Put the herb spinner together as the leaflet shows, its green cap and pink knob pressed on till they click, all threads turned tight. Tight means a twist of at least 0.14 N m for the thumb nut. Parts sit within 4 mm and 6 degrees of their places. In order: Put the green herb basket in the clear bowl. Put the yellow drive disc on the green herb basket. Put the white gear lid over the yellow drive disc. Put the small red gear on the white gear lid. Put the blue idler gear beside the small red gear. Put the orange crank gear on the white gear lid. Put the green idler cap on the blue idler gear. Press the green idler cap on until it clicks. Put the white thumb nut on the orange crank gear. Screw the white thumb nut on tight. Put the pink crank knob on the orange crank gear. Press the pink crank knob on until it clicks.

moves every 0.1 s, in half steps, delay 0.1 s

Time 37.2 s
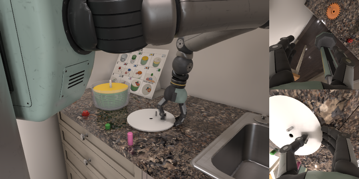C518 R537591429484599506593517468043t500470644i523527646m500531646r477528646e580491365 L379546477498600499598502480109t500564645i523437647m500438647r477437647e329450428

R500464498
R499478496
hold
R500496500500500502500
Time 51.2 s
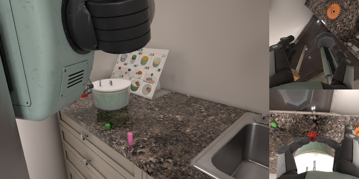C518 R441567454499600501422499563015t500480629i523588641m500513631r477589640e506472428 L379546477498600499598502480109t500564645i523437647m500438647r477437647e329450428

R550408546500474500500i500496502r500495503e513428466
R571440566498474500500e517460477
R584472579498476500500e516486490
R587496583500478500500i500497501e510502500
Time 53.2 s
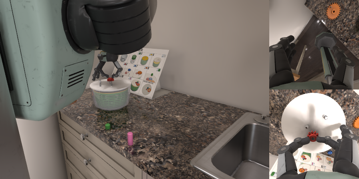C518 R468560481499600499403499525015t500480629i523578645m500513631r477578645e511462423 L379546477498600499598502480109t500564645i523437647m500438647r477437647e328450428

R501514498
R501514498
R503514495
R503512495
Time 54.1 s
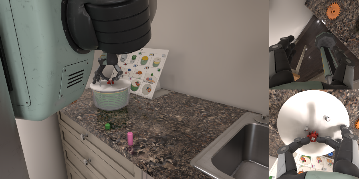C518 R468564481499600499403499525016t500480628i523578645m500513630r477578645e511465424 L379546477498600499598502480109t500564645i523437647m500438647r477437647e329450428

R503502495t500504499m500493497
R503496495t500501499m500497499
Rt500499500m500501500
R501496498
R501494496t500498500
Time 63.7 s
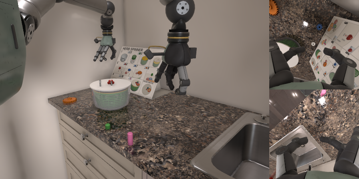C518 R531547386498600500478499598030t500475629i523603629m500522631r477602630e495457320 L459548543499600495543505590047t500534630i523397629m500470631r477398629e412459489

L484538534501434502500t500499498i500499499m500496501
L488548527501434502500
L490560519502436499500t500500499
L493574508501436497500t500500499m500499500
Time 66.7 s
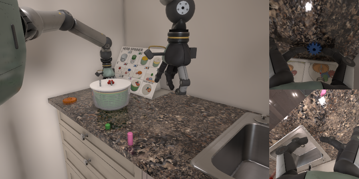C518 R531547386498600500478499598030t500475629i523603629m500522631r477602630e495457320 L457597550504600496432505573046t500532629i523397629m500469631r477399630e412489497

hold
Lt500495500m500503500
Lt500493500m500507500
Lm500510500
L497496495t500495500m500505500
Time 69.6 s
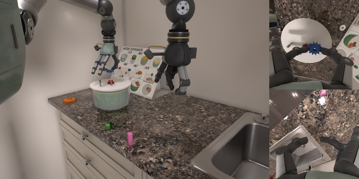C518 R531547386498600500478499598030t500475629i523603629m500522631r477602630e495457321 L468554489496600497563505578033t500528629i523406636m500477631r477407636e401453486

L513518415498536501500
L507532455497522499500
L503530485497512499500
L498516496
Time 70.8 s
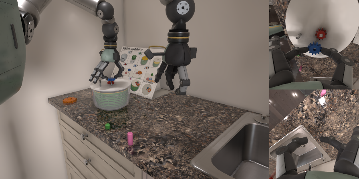C518 R531547386498600500478499598030t500475629i523603629m500522631r477602630e495457321 L471560472495600497582506556033t500528629i523406636m500477631r477407636e409452485

L499500498
hold
hold
L496498502503508496500
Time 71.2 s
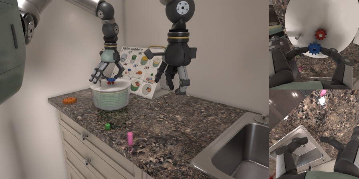C518 R531547386498600500478499598030t500475629i523603629m500522631r477602630e495457321 L471560472495600497582506557033t500528629i523406636m500477631r477407636e409452485

L496500505503516494500
L495504503
L496506500500504500500
L499508498
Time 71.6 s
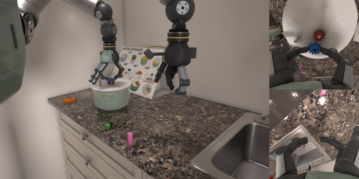C518 R531547386498600500478499598030t500475629i523603629m500522631r477602630e495457321 L470561473497600498586503550033t500528629i523406636m500477631r477407636e407452486

L501510497
L498512496
L496514497
L497514499
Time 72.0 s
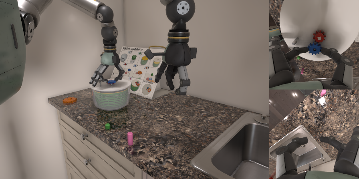C518 R531547386498600500478499598030t500475629i523603629m500522631r477602630e495457321 L471564473497600498586504550033t500528629i523406636m500477631r477407636e409453486

L499514498
L498512496
L498506496
hold
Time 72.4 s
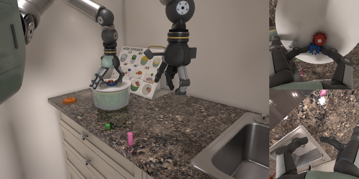C518 R531547386498600500478499598030t500475629i523603629m500522631r477602630e495457321 L471567473497600498586504550033t500528629i523406636m500477631r477407636e410455487

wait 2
Lm500502499
Lt500499500m500501500
L499496498t500501500m500499500
L499494498
Lt500502500m500498500
L496490497t500503500i500497497m500496500r500496497
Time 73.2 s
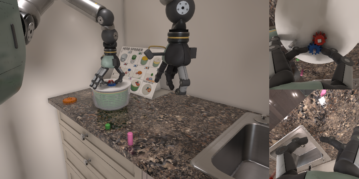C518 R531547386498600500478499598030t500475629i523603629m500522631r477602630e495457321 L471567473497600498586504550034t500528629i523406636m500476631r477407636e410455487

L496464497502502499500t500502500i500494495m500496500r500494495
L491438500t500501500i500493495r500493495
L455444513500506500500i500495496r500495496
L414466531500512500500i500497498r500497497e406500499
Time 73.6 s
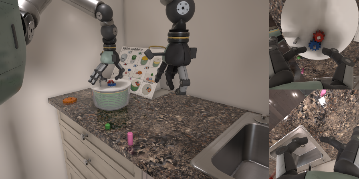C518 R531548386498600500478499598030t500475629i523603629m500522631r477602630e495457321 L470560473497600499587503549040t500530629i523401632m500473631r477401632e406452486

L394490540500514500500r500499499e396504493
L387504544502516499500r500496496e401496482
L385512545502518499500r500496496e406482467
L381512545503518501500
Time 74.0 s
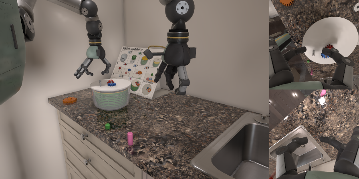C518 R530547386498600500478499598030t500475629i523603629m500522631r477602630e495457321 L450557482498600499592502540041t500530629i523398629m500472631r477400632e384452484

L377514545501518502500r500496496
L377516545501518502500r500496496
L384534546502520499500
L395556542502522499500
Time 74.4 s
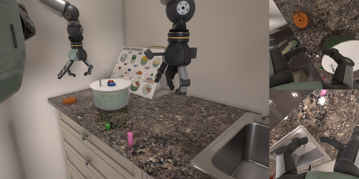C518 R531547386498600501478499598030t500475629i523603629m500522631r477602630e496457321 L425560492499600500596501527041t500530629i523398630m500472631r477400632e366446472

L421582530500520500500
L451600518501516502500
L477590508503510501500
L493564499503506501500
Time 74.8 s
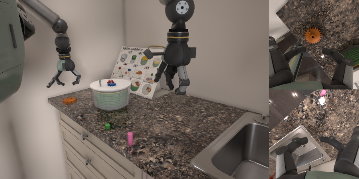C518 R531547386498600501478499598030t500475629i523603629m500522631r477602630e496457321 L407577499500600500599500513041t500530629i523398630m500472631r477401632e362451474

L498532496
hold
L497498495500500500500
L498498496
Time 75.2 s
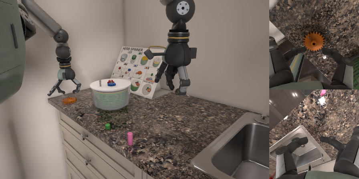C518 R531548386498600500478499598030t500475629i523603629m500522631r477602630e496457321 L407587500499600501599501510041t500530629i523398630m500472631r477401632e364455478

hold
hold
hold
hold
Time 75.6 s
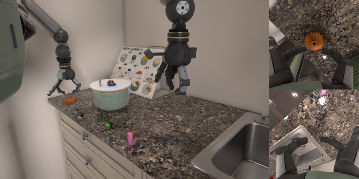C518 R531547386498600500478499598030t500475629i523603629m500522631r477602630e496457321 L407587499499600500599501510041t500530629i523398630m500472631r477401632e364456478

L498496496
hold
hold
L497514499t500498500m500501500r500497497
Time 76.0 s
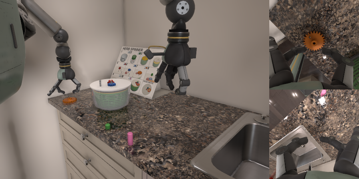C518 R531547386498600500478499598030t500475629i523603629m500522631r477602630e496457321 L407586499499600500599501510041t500530629i523398630m500472631r477401632e364455478

L495532498
L497536499t500498499i500501501m500503499r500498498
L497530499t500499500i500500499m500502500r500496497
L498516496m500501500
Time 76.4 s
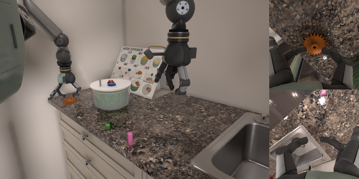C518 R531547386498600500478499598030t500475629i523603629m500522631r477602630e496457321 L406593500499600500599501510038t500529629i523398630m500474630r477402633e365459481

Lt500498499i500501501m500502499r500498498
L498498496t500499500i500497498m500501500r500498498
Lm500501500r500499499
Lt500499500
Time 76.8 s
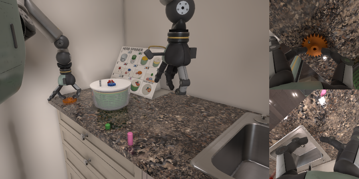C518 R531547386498600501478499598030t500475629i523603629m500522631r477602630e496457321 L406594499499600500599501510035t500528629i523400631m500475630r477398630e366460482

Lt500496500m500504500
Lt500492500m500507500
Lt500490500m500510500
Lt500498500m500501500
Lt500500499i500499499m500503499r500501501
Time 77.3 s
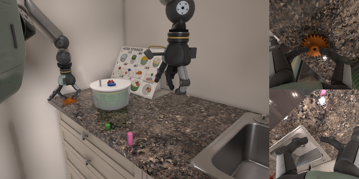C518 R531547386498600500478499598030t500475629i523603629m500522631r477602630e496457321 L406594500499600500599501510023t500522629i523399631m500481630r477398630e366460482

Lt500503500i500498498m500501500r500499500
Lt500498500m500504501
Lt500495500m500504501
Lt500494500
Lt500498500m500501500
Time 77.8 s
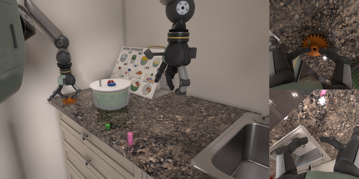C518 R531547386498600500478499598030t500475629i523603629m500522631r477602630e496457321 L406594500499600500599501510018t500520629i523400631m500485631r477398630e366460482

Lt500499499i500498498m500504498
Lt500498498i500501500m500507496r500502502
L499496498i500502502r500504503
L499494498i500502502r500505504
L499492498t500496498i500502501r500504503
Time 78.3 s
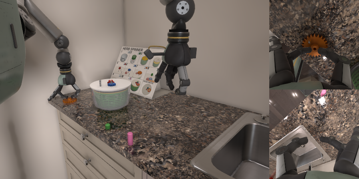C518 R531547386498600500478499598030t500475629i523603629m500522631r477602630e496457321 L406594500499600500599501510015t500519629i523403634m500486630r477400632e366460482

L498486496i500503502m500507497r500506505
L503464494t500495498i500504503r500507505
L512440489500498500500t500494497i500507504m500508496r500507505
L538424474500492500500e488474479
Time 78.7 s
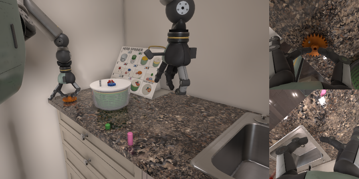C518 R531547386498600500478499598030t500475629i523603629m500522631r477602630e496457321 L407590499499600500599501510015t500519629i523406636m500487630r477407637e365458480

L563418461500486500500i500507504m500509496r500505503
L575418454500482500500i500507504
L579418452499480498500
L579418452499478498500i500507503r500504502
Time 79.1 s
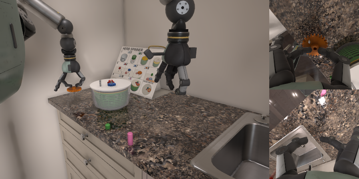C518 R531547386498600500478499598030t500475629i523603629m500522631r477602630e496457321 L419573492499600501598501519015t500519629i523415641m500487631r477413641e364452476

L576416451500476500500
L578416450500474500500
L578418450499472498500i500502501r500504502
L582420450497472499500
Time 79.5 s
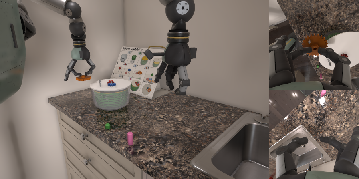C518 R531547386498600500478499598030t500475629i523603629m500522631r477602630e496457321 L436556482499600501593501537015t500519629i523421644m500487631r477417643e369450478

L582434450497470499500e570486514
L573484455499468498500
L556536465499470498500
L532554480499480498500
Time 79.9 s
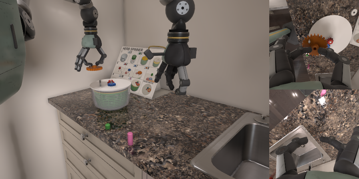C518 R531547386498600500478499598030t500475629i523603629m500522631r477602630e495457321 L453544472499600500582501557015t500519629i523423645m500487631r477420644e383448481

L510546492499490498500
L498524496r500502500
hold
hold
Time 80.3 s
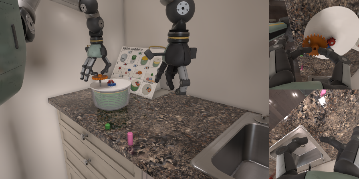C518 R531548386498600500478499598030t500475629i523603629m500522631r477602630e495457321 L457554470499600499576501565015t500519629i523423645m500487631r477421645e390453486

L498498496
hold
hold
hold
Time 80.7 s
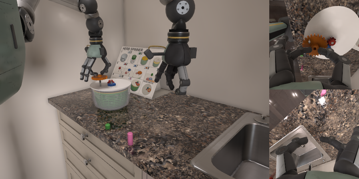C518 R531547386498600501478499598030t500475629i523603629m500522631r477602630e495457321 L457554470499600499576501565015t500519629i523423645m500487631r477422644e390453486

hold
L499498498504500498500
L501502497
L501504497
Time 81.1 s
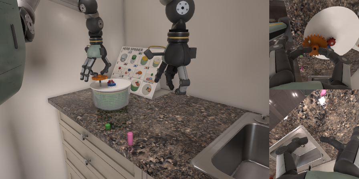C518 R531547386498600500478499598030t500475629i523603629m500522631r477602630e495457321 L457554470500600500576500565015t500519629i523423645m500487631r477422644e390453486

L499506498
L499508498
L496510497
L496512497
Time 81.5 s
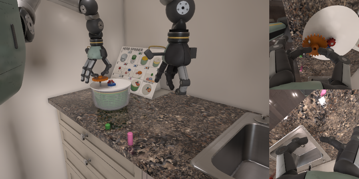C518 R531547386498600500478499598030t500475629i523603629m500522631r477602630e495457321 L457556470500600501576500565015t500519629i523423645m500487631r477422644e391454486

L499516498
L499518498
L499518498
L497518499
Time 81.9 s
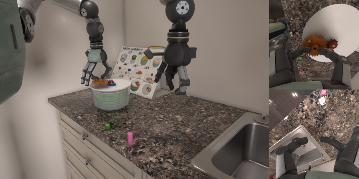C518 R531547386498600501478499598030t500475629i523603629m500522631r477602630e495457321 L457560470500600501576500565015t500519629i523423645m500487631r477422644e392456488

L497518499
L499512498502500499500
L500506500
L499502498
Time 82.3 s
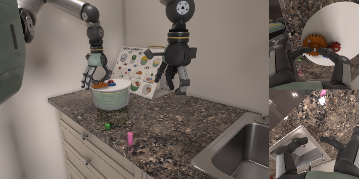C518 R531547386498600500478499598030t500475629i523603629m500522631r477602630e495457321 L457564470500600501576499565015t500519629i523423645m500486631r477422644e394458489

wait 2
Lt500496498m500507497
L499498498t500499499m500503499
L499496498t500501500m500500501
Lm500499500
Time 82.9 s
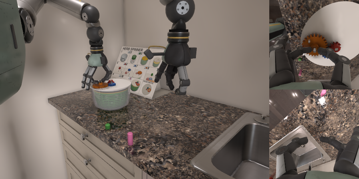C518 R531547386498600500478499598030t500475629i523603629m500522631r477602630e495457321 L457564470500600501576499565015t500519629i523423645m500486631r477422644e394458489

L499494498t500502500
L496488497m500498499
L496464497t500504500i500498499m500496500r500498499
L499438489t500506500i500491495m500492500r500491496
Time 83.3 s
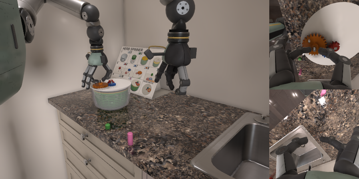C518 R531548386498600500478499598030t500475629i523603629m500522631r477602630e495457321 L457562470500600501576499565018t500520629i523423645m500485631r477422644e393458489

L509426454498504501500t500508500i500483491m500491500r500487493
L522430415498508501500t500505500i500483490r500483490
L530440392499510503500t500502500i500488492r500485490e558438464
L531448382499510503500i500491493r500490492e565432453
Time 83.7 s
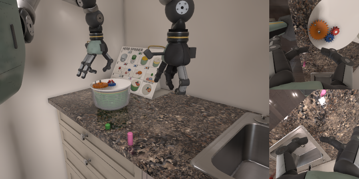C518 R531547386498600500478499598030t500475629i523603629m500522631r477602630e495457321 L461548459500600501579499562033t500527629i523406636m500476631r477406636e394450484

L533452377496512502500i500493495r500495495e566438450
L531458378496514502500i500495496r500497497e572462460
L530484381496516502500r500498498e595490477
L529520388495518503500e618518490
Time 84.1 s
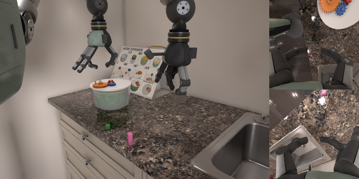C518 R531547386498600500478499598030t500475629i523603629m500522631r477602630e495457321 L468538433498600501584501554034t500527629i523398630m500475631r477402633e408437474

L522570424495518503500i500499499e620550507
L513610461495516503500e612572516
L504630486496514502500r500497498e599590523
L498630496498512501500e587588516
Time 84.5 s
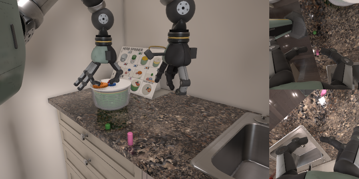C518 R531548386498600500478499598030t500475629i523603629m500522631r477602630e495457321 L472556420495600499590505543034t500527629i523399630m500475631r477403634e433445473

L496626497497510499500r500496496
L496616497497508499500i500498498r500496496
L497588499500504500500
L497560499500502500500
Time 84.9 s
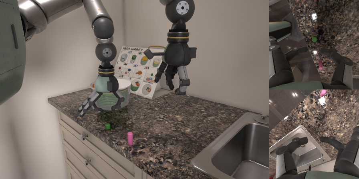C518 R531547386498600500478499598030t500475629i523603629m500522631r477602630e495457321 L471582420494600498593506537034t500527629i523399631m500475631r477399630e450461474

L499530498
hold
hold
hold
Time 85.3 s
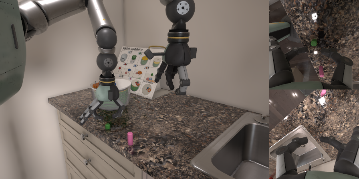C518 R531547386498600500478499598030t500475629i523603629m500522631r477602630e495457321 L472588420494600498593506536034t500527629i523399631m500475631r477397629e454467473

hold
hold
L495516498502502499500
L492534498
L493540499
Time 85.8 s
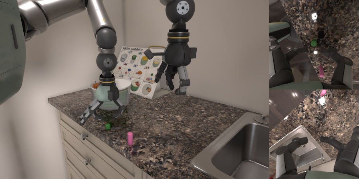C518 R531547386498600500478499598030t500475629i523603629m500522631r477602630e495457321 L471589420494600498593506536034t500527629i523399631m500475631r477397629e455467473

L497532499
L496518497
L498506496
hold
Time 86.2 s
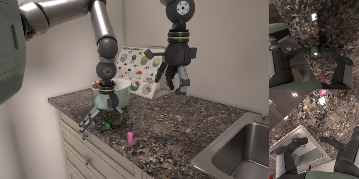C518 R531548386498600500478499598030t500475629i523603629m500522631r477602630e495457321 L471596420494600498593506535034t500527629i523399631m500475631r477397629e458472472

hold
Lt500498500i500498498m500502499
Lt500495500m500506499
Lm500505500
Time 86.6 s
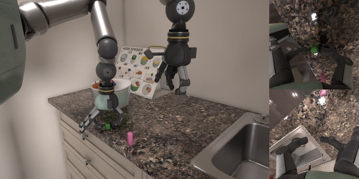C518 R531547386498600500478499598030t500475629i523603629m500522631r477602630e495457321 L471596420494600498593506535032t500526629i523399631m500476631r477397629e458472472

Lt500496500i500498498m500505500
Lt500497500m500505500
Lm500505500
Lt500497500m500503500
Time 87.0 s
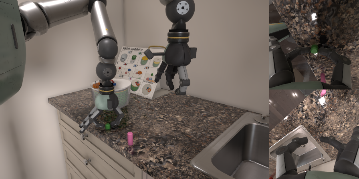C518 R531547386498600500478499598030t500475629i523603629m500522631r477602630e495457321 L471596420494600498593506535021t500521629i523400631m500483630r477397629e458472472

Lt500496500
Lt500500499m500502499r500500501
Li500500499m500504498r500503503
Lt500500499i500501501r500506505
